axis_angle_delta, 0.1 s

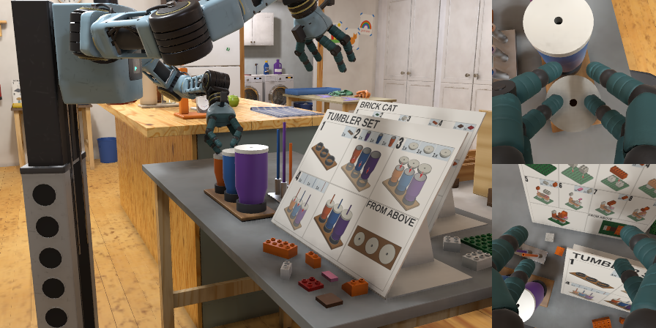R 584 -172 377, 49 35 -80, 58 -82 0, 84, tips 19 -50 131, 19 51 131, -19 50 131, -19 -50 131. L 344 40 147, 10 -64 -77, -99 -15 0, 21, tips 18 19 131, 19 -19 131, -19 -19 130, -19 19 130. Base. Camera 323 -1316 386, 6 98 -21, 100 -6 -1

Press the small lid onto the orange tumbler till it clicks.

right position: 0.2 0.1 0.0; rotation: -0.98 0.18 -0.01 0.1; gripper: 8.5; thumb: 0.0 0.0 0.0; index: 0.0 0.0 0.0; middle: 0.0 0.1 0.0; ring: 0.0 -0.1 0.0
left position: 0.1 0.0 1.0; rotation: -0.48 0.86 0.19 0.2; gripper: 2.1; thumb: 0.0 0.0 0.0; index: 0.0 -0.1 0.0; middle: 0.0 0.0 0.2; ring: 0.0 0.0 0.1
base: 0.0 0.0 0.0
